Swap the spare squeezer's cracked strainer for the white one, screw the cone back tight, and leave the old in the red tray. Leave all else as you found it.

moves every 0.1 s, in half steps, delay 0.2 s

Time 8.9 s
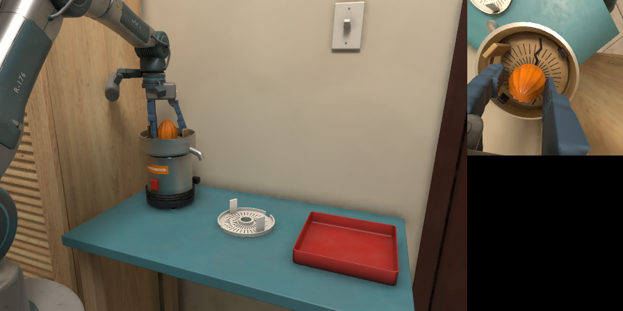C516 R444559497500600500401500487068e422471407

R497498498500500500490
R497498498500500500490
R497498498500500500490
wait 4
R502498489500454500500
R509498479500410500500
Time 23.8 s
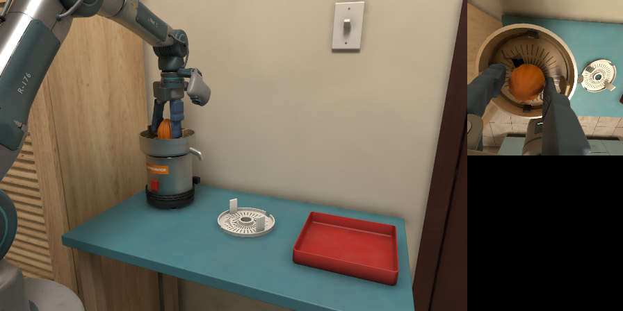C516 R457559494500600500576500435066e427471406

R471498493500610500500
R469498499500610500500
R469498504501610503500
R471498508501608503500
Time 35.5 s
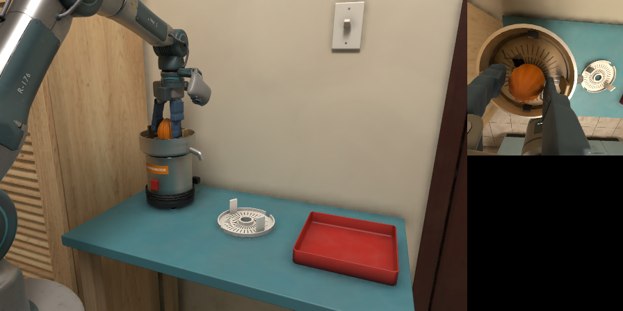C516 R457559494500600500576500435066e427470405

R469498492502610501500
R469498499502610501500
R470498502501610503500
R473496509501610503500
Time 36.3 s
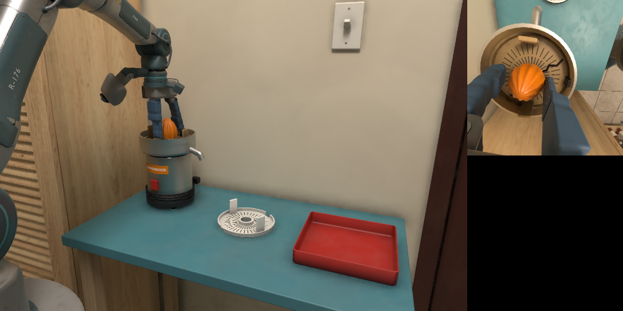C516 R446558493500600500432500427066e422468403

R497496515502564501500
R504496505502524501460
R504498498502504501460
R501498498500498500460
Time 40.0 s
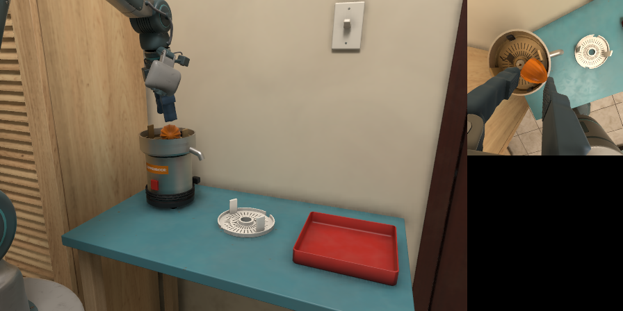C516 R458543477510597524539518410044e418454375

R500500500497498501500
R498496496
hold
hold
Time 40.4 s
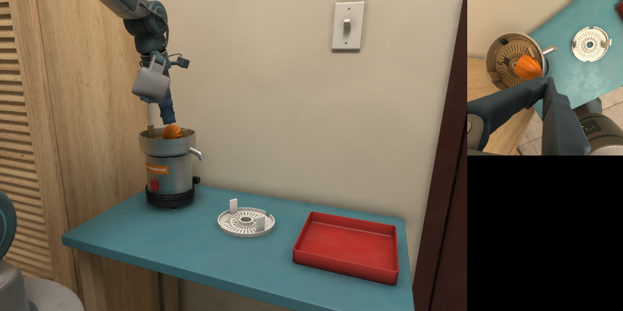C516 R458544475511596525531521407000e417453373

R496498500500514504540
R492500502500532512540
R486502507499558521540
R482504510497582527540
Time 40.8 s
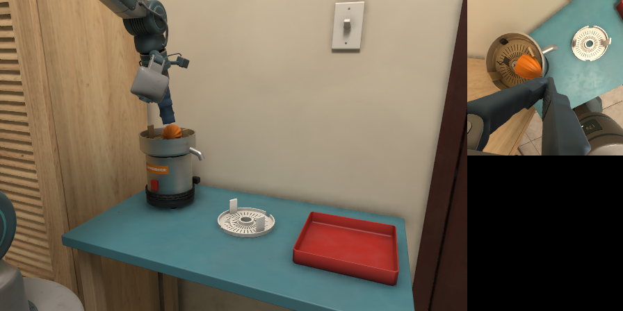C516 R457543474511596525528521406000e417453373

R476506511496596528529
R475506510493602529500
R475506510492604528500
R475506513491604525500
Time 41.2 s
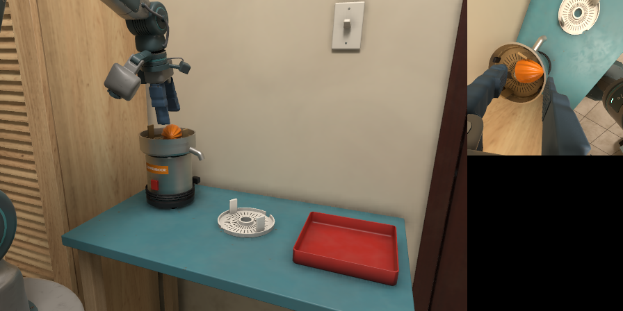C516 R454545477506598518471519406069e419455378

R476506511490600522500
R479506510488590519500
R484516506490568512500
R490528505494542506500
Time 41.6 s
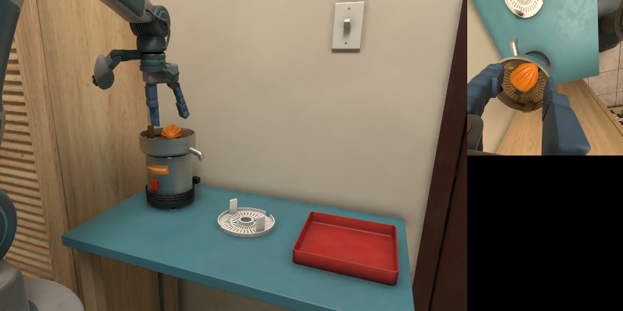C516 R448546479498600509412502452069e420458386

R494532501498518503500
R497532498
R492520497502500501500
R484504495
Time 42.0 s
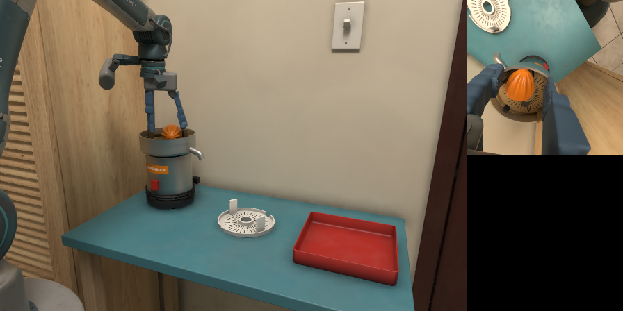C516 R446552481494600504401495486069e422461391

R480496494
R479496496
R481498497
R481498497
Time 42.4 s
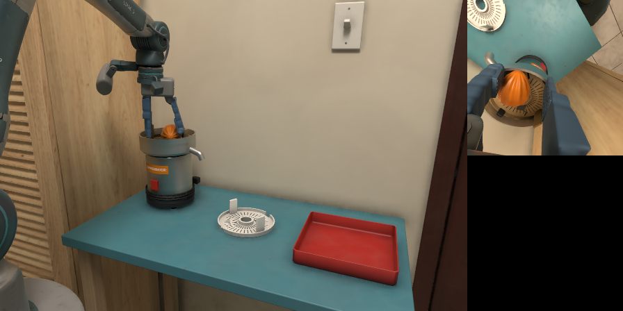C516 R443554480494600505401495486069e420460390

R480498494
R482498495
R488498497
hold
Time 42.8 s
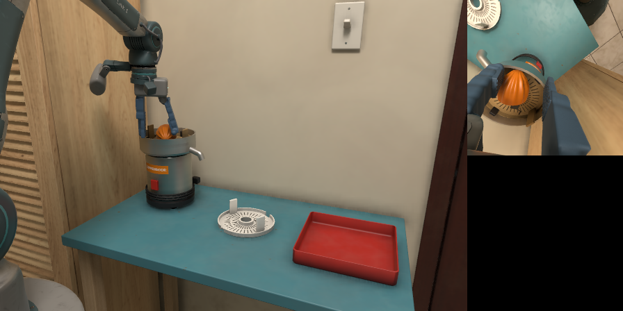C516 R439555480494600504401495486069e419460389

hold
hold
hold
R504496505510502499500
R506492513520506499500
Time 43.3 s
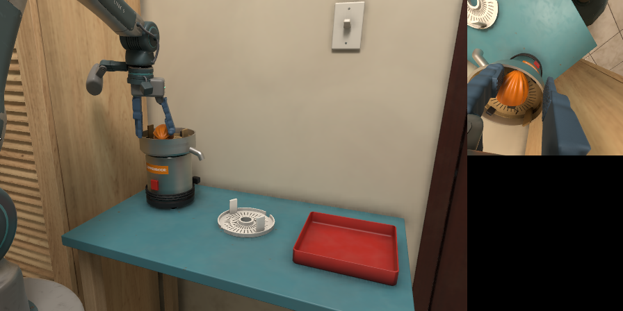C516 R438555479494600504401495486069e419459389

R509488520530508498500
R512488526540510497494
R510492525542510498500
R505494522542508498500
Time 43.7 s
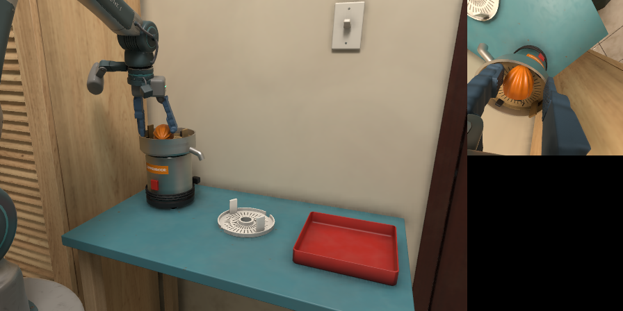C516 R440553484496597525400498491069e418456382

R503494521540508500500
R503494518538508500500
R504502517532508499500
R504510517524506499500
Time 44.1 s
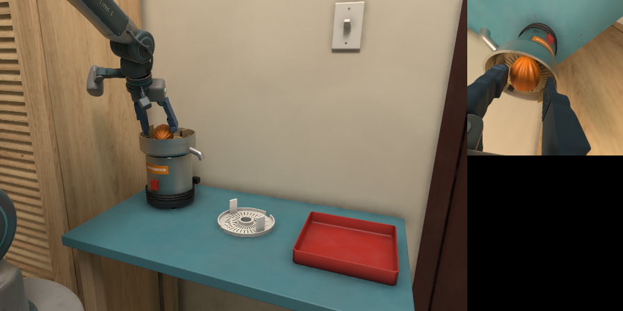C516 R441553488498588548400500496063e416454376

R502514516
R501516513504500500500
R497510508
R499504502502500501460
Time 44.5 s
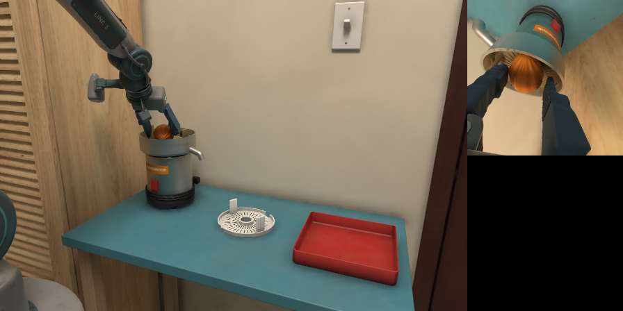C516 R442556492500580560400500500063e417454376

R499498497500500500460
R499498497500500500460
R498498499500500500460
R498498499500500500490
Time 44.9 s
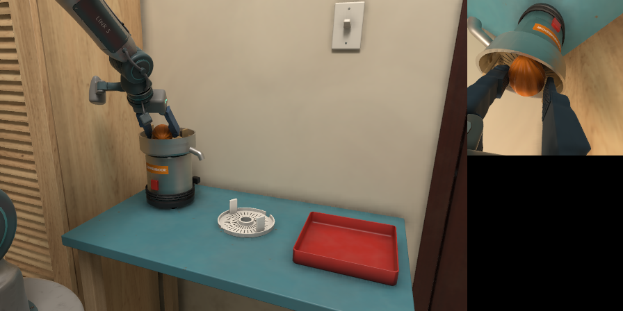C516 R442556493500580560400500500056e417454376

R498498499500500500490
R498498499500500500490
hold
hold
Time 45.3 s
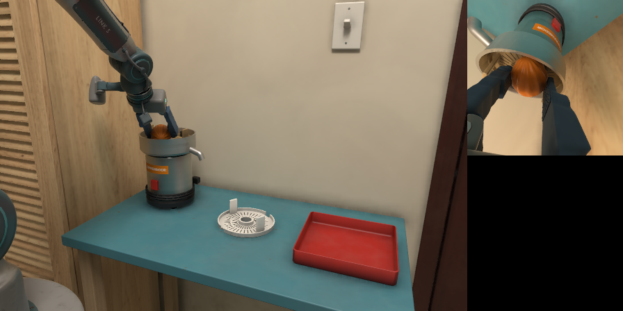C516 R442556493500580560400500500055e417454376

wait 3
R498480499
R498460499
R498440499
R500434493498498499500
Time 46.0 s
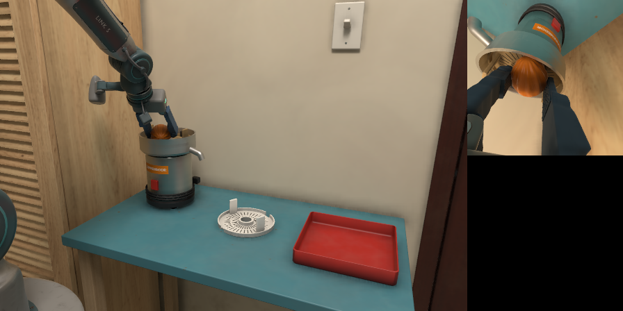C516 R441556493500580560400500500055e417454376

R504446472491494492500
R508468443478488483500
R513492409462480473500
R517512380450474468500
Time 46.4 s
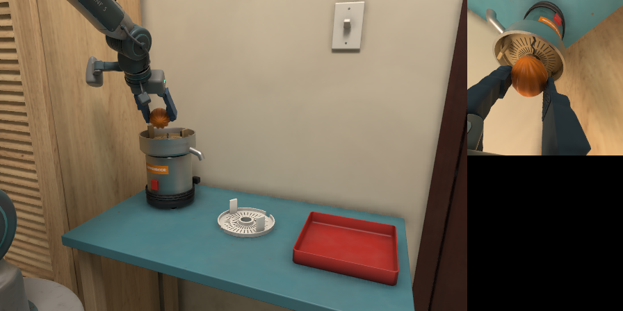C516 R442544491500582558400502498055e415452370

R518534369442470468500
R514552371440468468500
R508576391439468473500
R501598413442470479500
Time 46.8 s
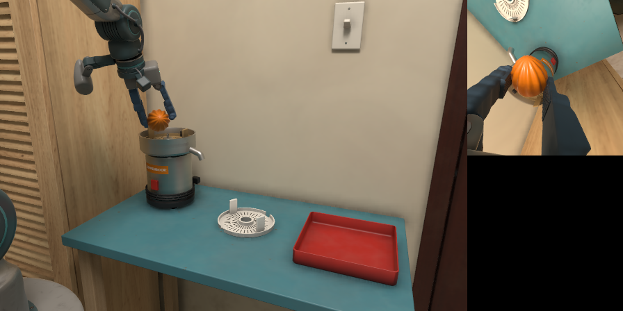C516 R445547465513596527406520472055e412451362

R498616437446474484500
R495622449451476488500
R490622456454478490500
R489620457458478492500
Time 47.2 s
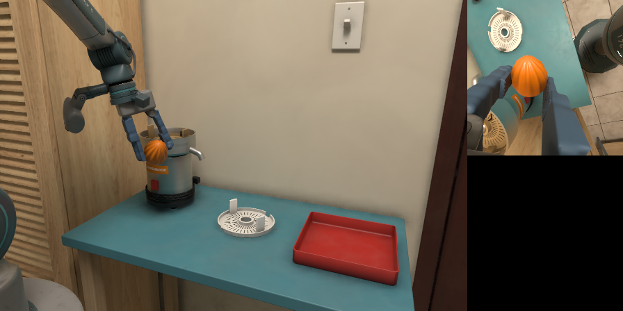C516 R446569449526596492418517445055e414455378

R490614463463482495500
R493604470471486498500
R496582483484492499500
R499560494
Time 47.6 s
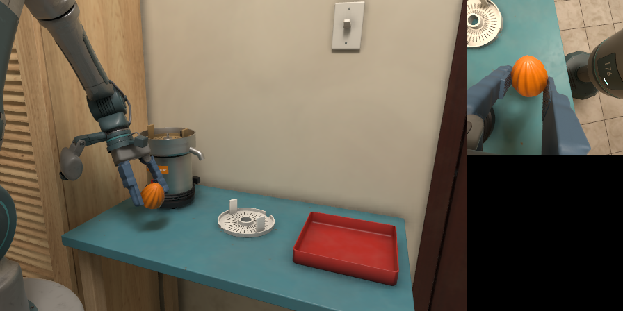C516 R444591441533590470427505432055e414463396

R499538497
R499524497
hold
R500500500
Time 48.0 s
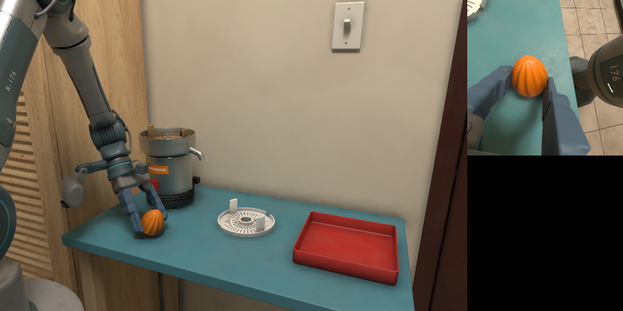C516 R444606439535587465429500429055e415470408

hold
hold
R500500500500500500515
hold
hold
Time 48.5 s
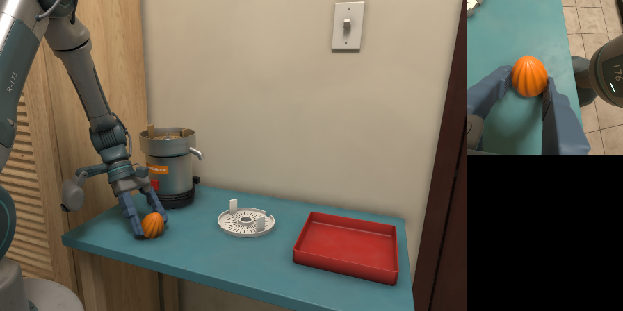C516 R444607439535587465429500429055e415471409

hold
hold
hold
R497490498
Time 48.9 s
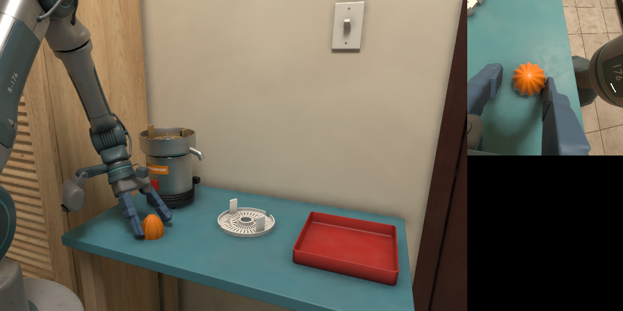C516 R444607439535587465429500429071e415471409

R489476498
R484448502500500500497
R487416506
R496394517507506500500
R508388529518516497500
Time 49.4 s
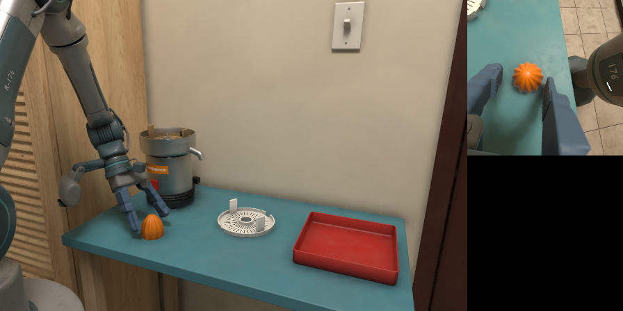C516 R442602439535587465429500429071e413468406

R520390543528526494460
R526392555535532494460
R529394562538534496460
R530394560540536497484
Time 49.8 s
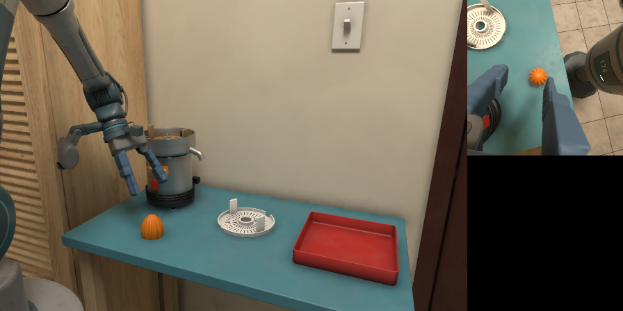C516 R443580446533590473423510437053e413460391

R533400567542540498500
R537408576548546500500
R541422588553552506500
R547438597560558510500
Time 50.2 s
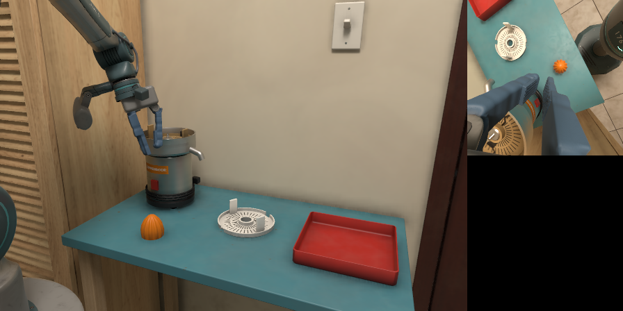C516 R449558460530595491410525466013e414456381

R550456603563562517500
R547474604562560521500
R541486588554550520500
R529494562538534515500
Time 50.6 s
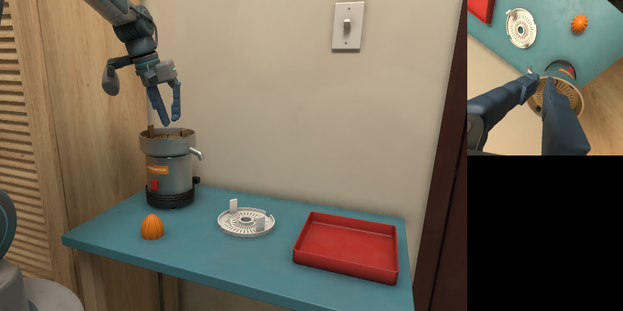C516 R458545480524595519404521516013e417456380

R516498534522520510500
hold
R500498500
hold
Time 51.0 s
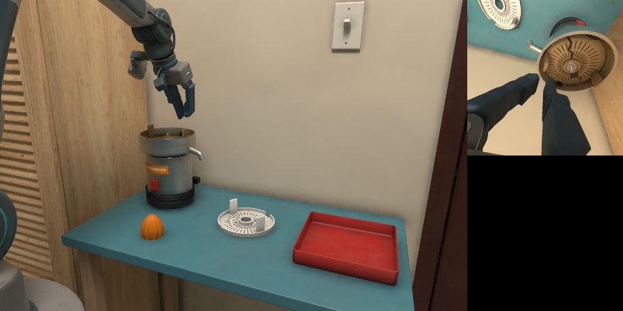C516 R465543494521590538411501546013e420457383

hold
hold
hold
hold
hold
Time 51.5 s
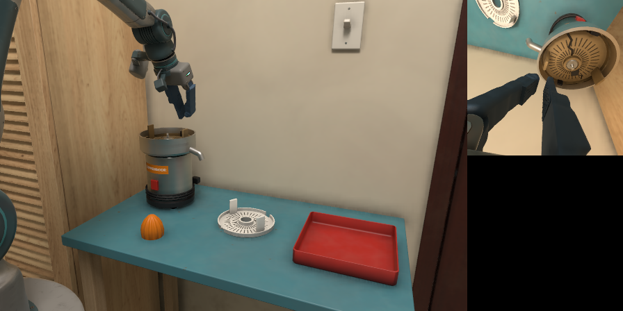C516 R465543495521590539411500547013e420457383

R498498499
hold
hold
R497498498
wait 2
R501514498
R502530501503500499500
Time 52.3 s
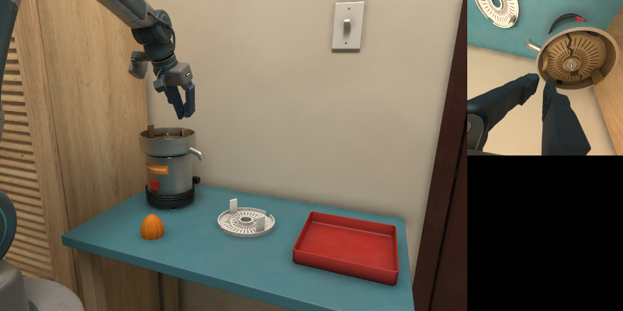C516 R465543495521590539411500547013e420457383

R502542501
R500544500
R499540497
R499530497500500500500
